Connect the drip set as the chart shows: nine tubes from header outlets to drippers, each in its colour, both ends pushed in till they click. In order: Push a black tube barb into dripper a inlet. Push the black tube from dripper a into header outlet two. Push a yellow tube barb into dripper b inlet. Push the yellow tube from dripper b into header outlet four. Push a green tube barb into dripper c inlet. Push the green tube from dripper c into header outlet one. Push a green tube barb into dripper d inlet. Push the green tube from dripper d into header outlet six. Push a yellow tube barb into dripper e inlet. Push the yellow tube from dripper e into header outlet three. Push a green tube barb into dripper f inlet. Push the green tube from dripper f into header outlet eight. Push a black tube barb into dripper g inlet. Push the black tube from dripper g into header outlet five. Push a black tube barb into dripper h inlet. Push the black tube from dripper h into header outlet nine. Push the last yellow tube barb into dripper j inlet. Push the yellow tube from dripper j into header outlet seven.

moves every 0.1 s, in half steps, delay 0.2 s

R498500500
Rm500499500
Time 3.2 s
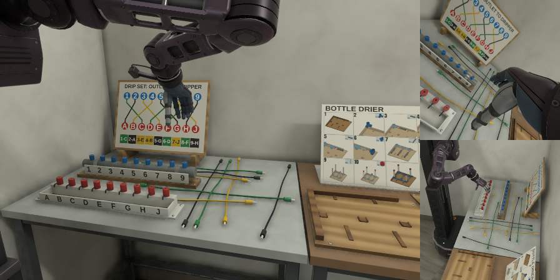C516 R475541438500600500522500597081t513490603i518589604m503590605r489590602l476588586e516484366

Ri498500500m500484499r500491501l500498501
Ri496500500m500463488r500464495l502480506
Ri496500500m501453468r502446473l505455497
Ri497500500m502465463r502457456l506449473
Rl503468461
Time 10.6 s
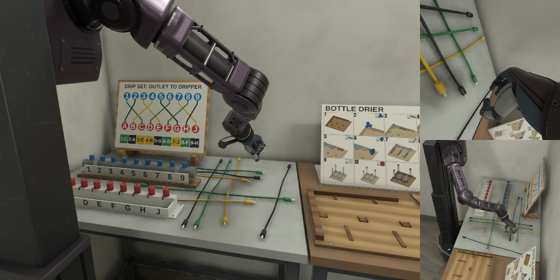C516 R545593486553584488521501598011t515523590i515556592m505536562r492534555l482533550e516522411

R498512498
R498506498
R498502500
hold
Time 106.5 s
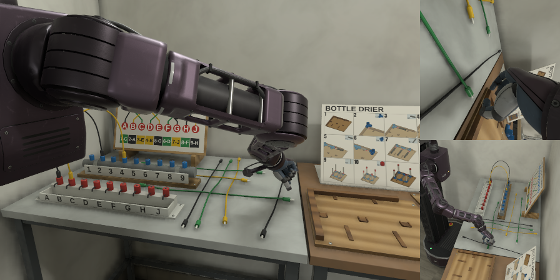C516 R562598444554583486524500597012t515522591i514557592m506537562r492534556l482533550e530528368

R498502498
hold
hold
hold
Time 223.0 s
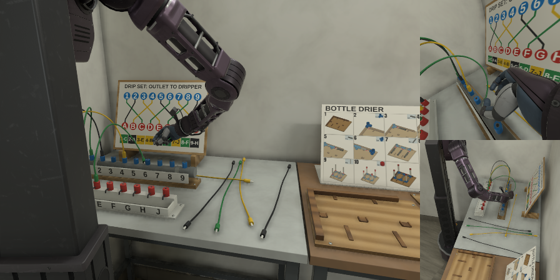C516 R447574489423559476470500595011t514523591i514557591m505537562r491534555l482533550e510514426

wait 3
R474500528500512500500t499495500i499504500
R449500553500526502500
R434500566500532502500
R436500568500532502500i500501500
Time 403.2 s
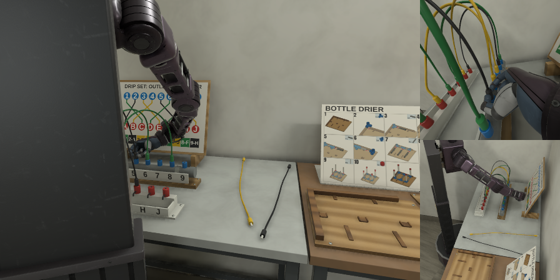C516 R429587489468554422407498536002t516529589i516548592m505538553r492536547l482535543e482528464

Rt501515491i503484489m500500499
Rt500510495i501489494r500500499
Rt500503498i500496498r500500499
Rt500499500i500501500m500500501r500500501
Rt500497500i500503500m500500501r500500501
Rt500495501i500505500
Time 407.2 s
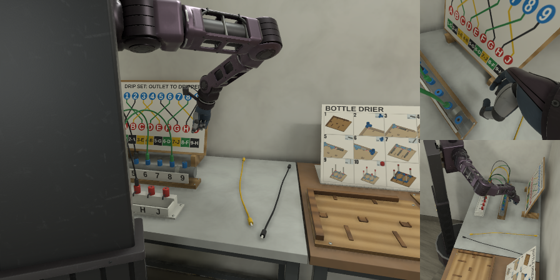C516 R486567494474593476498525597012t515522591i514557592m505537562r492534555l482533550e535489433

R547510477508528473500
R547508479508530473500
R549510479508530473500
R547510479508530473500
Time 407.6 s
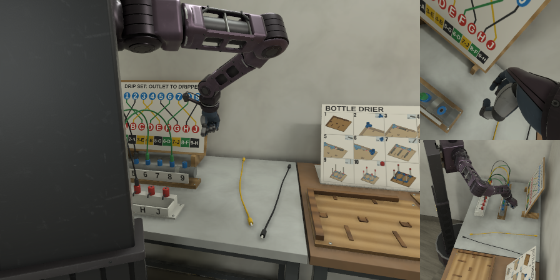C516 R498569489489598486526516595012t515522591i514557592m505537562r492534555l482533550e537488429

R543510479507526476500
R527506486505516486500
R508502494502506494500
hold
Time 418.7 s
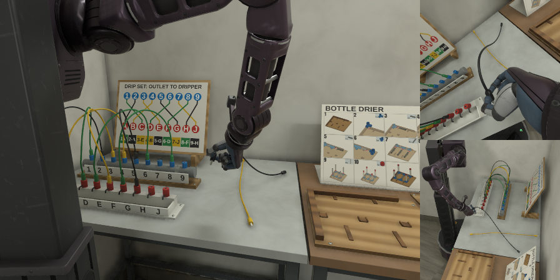C516 R498564422416542535554557562003t515527590i515548591m506538553r492537547l482535542e520473362

R451510525524470503500
R449512525524470499500
R449512525522468499500e518538539
R449512523522466499500e529524580
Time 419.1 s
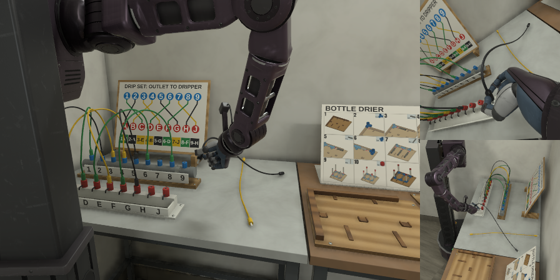C516 R489565426410536525540547579003t515527590i515548591m506538553r492537547l482535542e523482366

R449512523524468499500e531516608
R447514525524470499500e523520609
R447514525524468499500e512526595
R447512525524468497500
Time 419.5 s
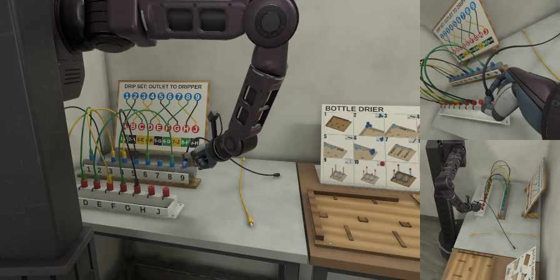C516 R477568431406533508518530594003t515527590i515548591m506538553r492537547l482535542e528486384

R447512523524468497500
R447512523522468499500e492532571
R447516523522468499500e491534557
R447522521520470497500e489538549
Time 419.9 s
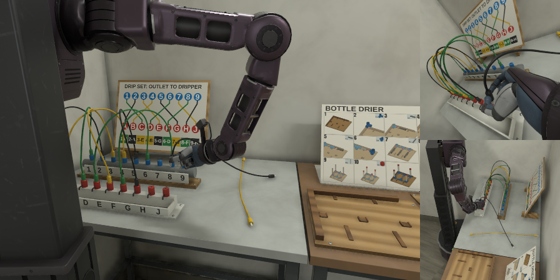C516 R468571435406534493498515599003t515527590i515548591m506538553r492537547l482535542e528492401

R451532519518474493500t500506498e487540545
R453540517515476489500t501508497i502492496e484542539
R455546515511478487500t501509497i502491495e484540533
R459544511509480485500t501511496i502490494e484536529
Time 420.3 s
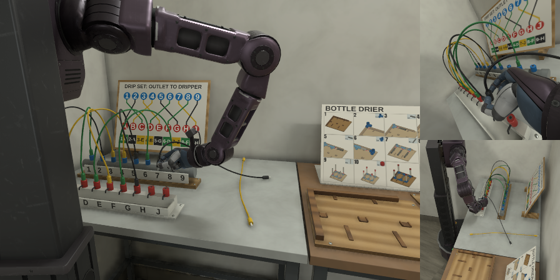C516 R458577438411540480479502598003t515527590i516548592m506538553r492537547l482535542e525501411

R472532508505488490500t501512495i501489493
R488518503t501513494i501488492
R498512500t502510495i500489493
R500508498t502506497i500493495
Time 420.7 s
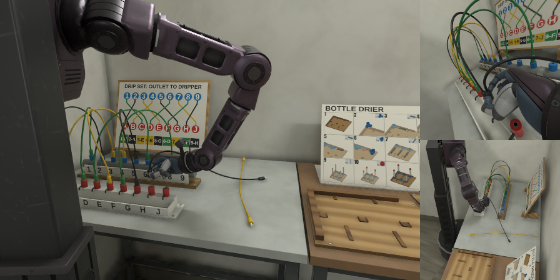C516 R453584440415546473470500595002t514528590i517548592m506538553r492537547l482535542e522507415

Rt501505498i500494496
hold
Ri501494497
hold
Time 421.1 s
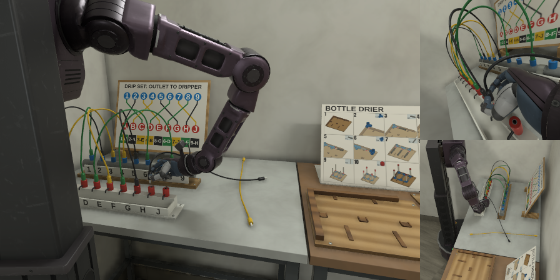C516 R453586439415546473470500595003t515527590i515548591m506538553r492537547l482535542e522508416

hold
hold
hold
hold
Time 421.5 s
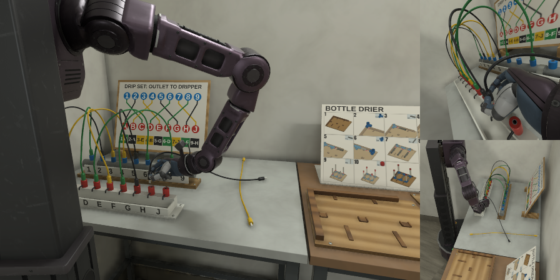C516 R453585439415546473470500595003t515527590i516548592m506538553r492537547l482535542e522508416

R498506502511498491500
R498512504521498485500
R498516504515500489500
R498514502
R498514500
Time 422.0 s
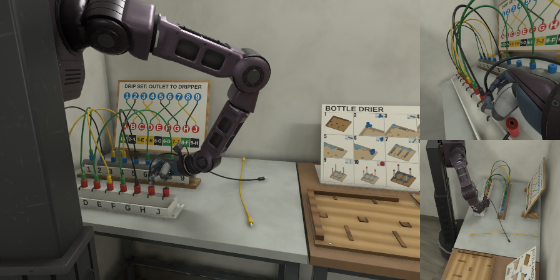C516 R453588440419554478469493595003t515527590i516548592m506538553r492537547l482535542e522509415

R498514500
R498512498
R498510498
R498508498500500498500t500508497i501492496
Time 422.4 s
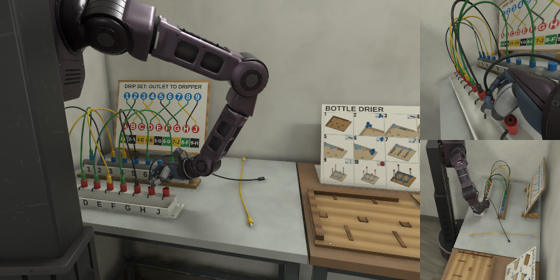C516 R453590440419554478469493595003t516527590i516548591m506538553r492537547l482535542e521511416

Rt500509496i502491495
Rt500510496i502490494
Rt500511495i502489493
Rt500513494i500488492
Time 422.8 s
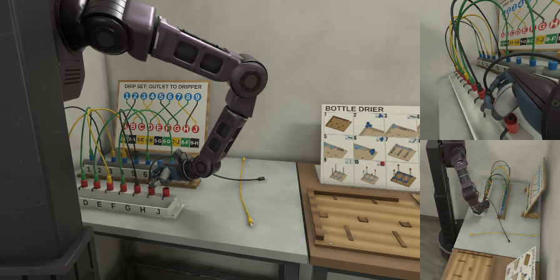C516 R453591440419555478469493595003t516527590i518547591m506538553r492537547l482535542e521511416

hold
hold
hold
hold
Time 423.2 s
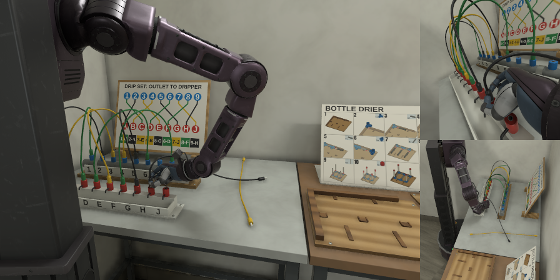C516 R453591440419555478469493595003t516528590i516548591m506538553r492537547l482535542e521511416

R502504498t501518490i503483488
R504506496t501520488i503482486
R502508496t502521488i504481486
R502510496
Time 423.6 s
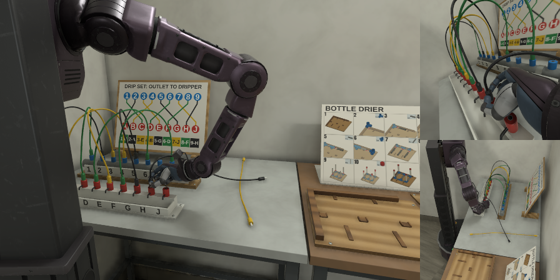C516 R453591440419554478469492595003t516528590i516548591m506538553r492537547l482535542e521511416

R504512496
R504514496t501520488
R502516496i505480485
R502516496
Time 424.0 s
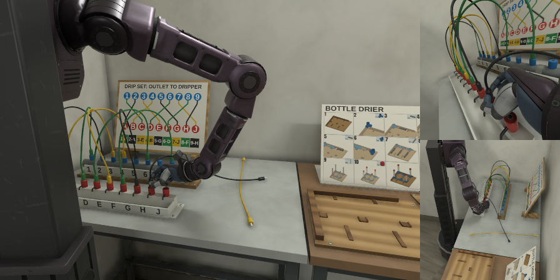C516 R453592440419554478469492595001t518529590i515548592m506538553r492537547l482535542e520512416

R502516496
R502514498
hold
hold
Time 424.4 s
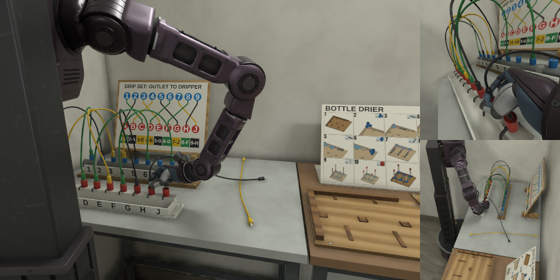C516 R453592440419554478469492595001t519530589i515548591m506538553r492537547l482535542e520513416

hold
hold
hold
R502510496
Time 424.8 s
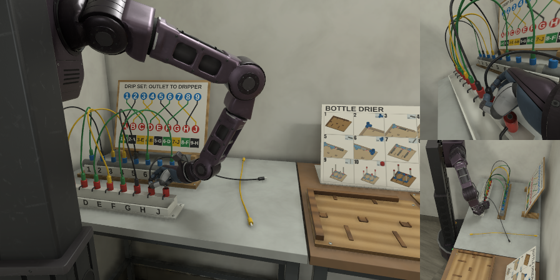C516 R453592440419554478469492595001t519530589i515548591m506538553r492537547l482535542e520513416

R504496494
R505484490
R506484492
R504492494500500500500
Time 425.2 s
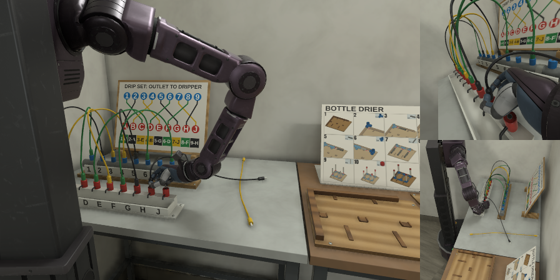C516 R453591439419555478469493595001t516530590i515549593m506538553r492537547l482535542e521511415

R502500496
R502504496
R502506498
R502510498
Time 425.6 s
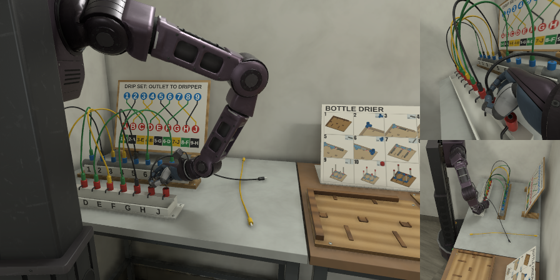C516 R453590439419554478469492595001t515530590i515549593m506538553r492537547l482535542e521511415

R502512498t503519487
R504512496
R504514496
R504514496
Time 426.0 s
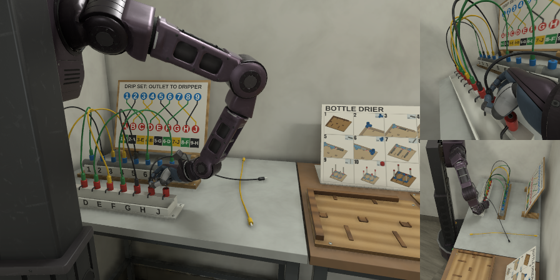C516 R453591439419554478469492595001t517530590i515549593m506538553r492537547l482535542e521512415

R504516496
R504518496
R502518496
R502514498
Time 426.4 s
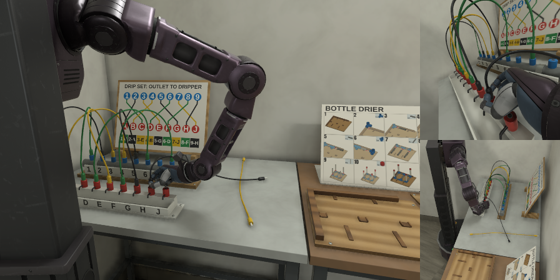C516 R453593440419554479469492595001t519530589i515549592m506538553r492537547l482535542e520513416

R502510498
hold
hold
hold
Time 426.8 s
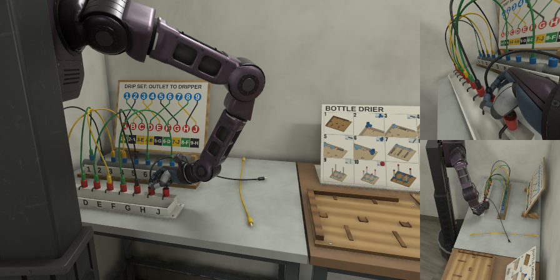C516 R453593440419554479469491595001t519530589i515549592m506538553r492537547l482535542e520513416

hold
hold
R500502498
R498496498
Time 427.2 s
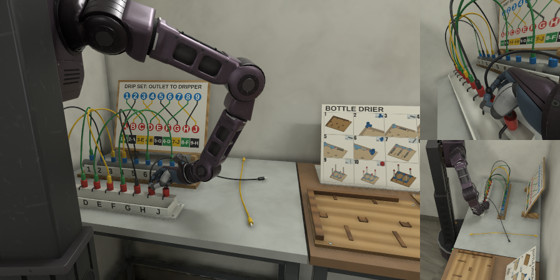C516 R453593440419554479469492595001t519530589i515549592m506538553r492537547l482535542e520513416

R498494498
hold
hold
R498498500
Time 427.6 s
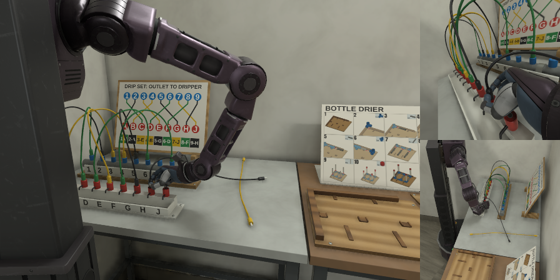C516 R453593440419555478469493595001t517530590i515549592m506538553r492537547l482535542e520513416

Rt501515491i504484489
Rt500505497i501494497
Rt500499500i500501500
Rt500497500i499503500
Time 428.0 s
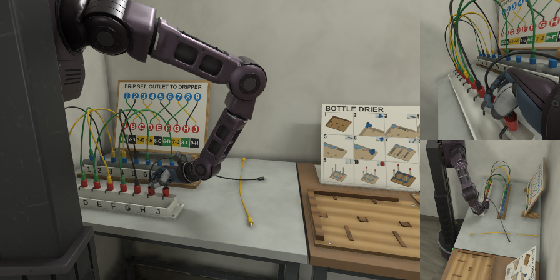C516 R453593440419555478469493595002t517529590i515549592m506538553r492537547l482535542e520512416

Rt500495500i499505500
Rt499493501i499507499m500499504r500498503l500499503
Rt498495500m500500505r500499503
Rt498498500i500502499m500500505r500498506l501498505
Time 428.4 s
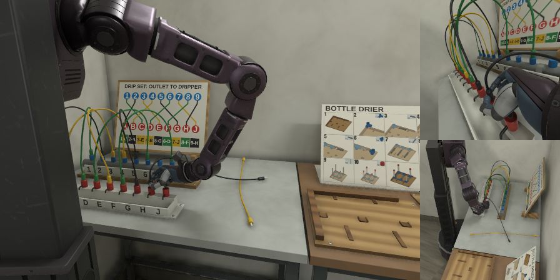C516 R453592440419555478469493595009t517524590i514554592m506537554r492536547l482535543e520512416

Rm500500505r500499503l500499502
Rm500499504r500498503l500500501
Rm500499503r500499503l500500501
Rr500500502
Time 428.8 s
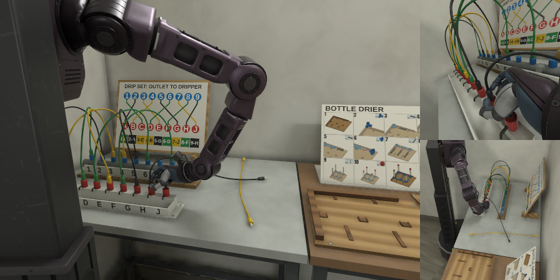C516 R453592440419555478469493595012t515522590i514556591m506536561r492533553l482533547e520512416

Rr500500502
R502498500m500500501l500500501
R516486499r500500501l500500501
R532472494l500500501
R543464483l501500501
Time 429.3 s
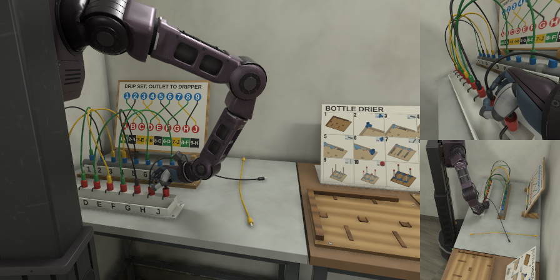C516 R453592440419555478469493595012t515522590i514556591m506536562r492533555l482533548e521511415

R548462471502500498500
R550462463501500490500l501500501
R548462459503502484500l500500501
R548464463507502476500
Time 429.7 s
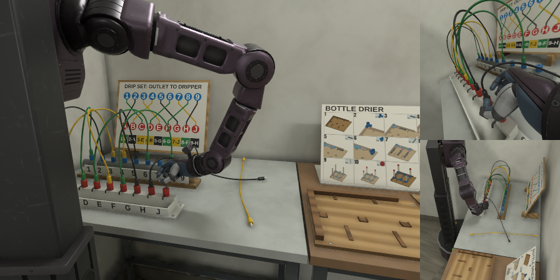C516 R463585436420556479469492595012t515522590i514556591m506536563r492533555l482533549e526501408

R546468471508502469500
R549476485508502465500
R554482499508502463500
R559490520508502463500
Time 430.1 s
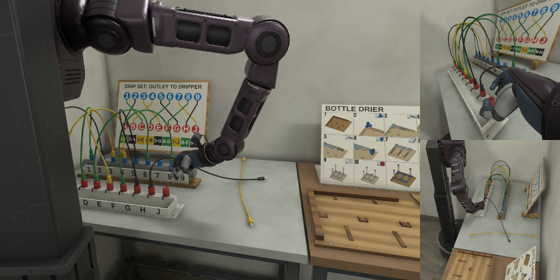C516 R474578429432571483470494595012t515522590i514556591m506536563r492533555l482533550e528488395

R563498540510502463500
R565506554510504463500
R568508560510504463500
R568508560508502461500
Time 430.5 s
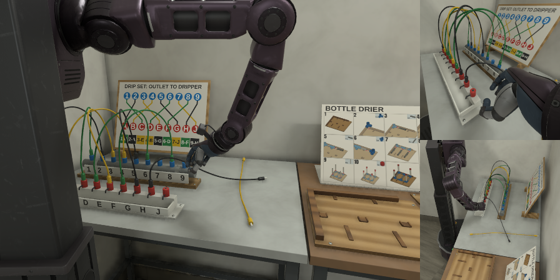C516 R489578435456589490470496595012t515522590i514556591m506536563r492533555l482533550e528482390

R568510560508502461500
R568510562510504461500
R570510562510504461500
R570508560510504463500
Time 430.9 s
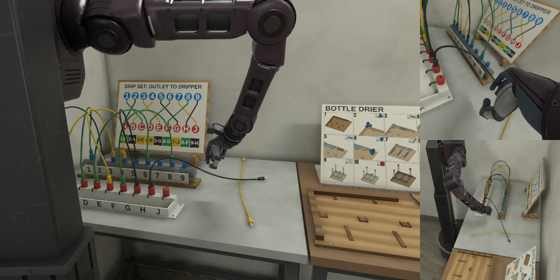C516 R505580448481598496471498596012t515522590i514556591m506536563r492533555l482533550e528483393

R568510560510502463500
R568510562510502461500
R568510560510504461500
R568508562510504461500
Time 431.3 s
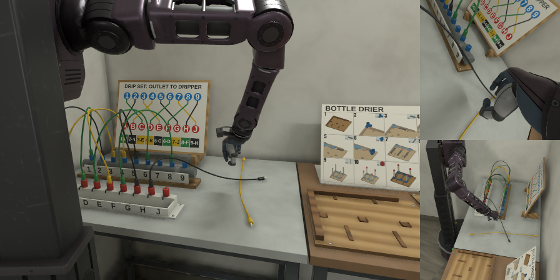C516 R520583461507600503473499596012t515522590i514556591m506536563r492533555l482533550e528487397

R568508562510504461500
R566510560510502461500
R566514560510502463500
R559522554508502465500e485532557
